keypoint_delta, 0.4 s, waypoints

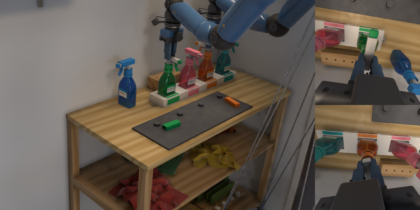R 293 615 1895, 0 100 0, -49 0 -87, 17. L 97 614 1696, 0 100 0, -72 0 -69, 17. Base. Camera 828, 3 45 89, 100 -7 0

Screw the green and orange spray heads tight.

R500500500507501510495501489 L500500500491501491509501508 B500500500
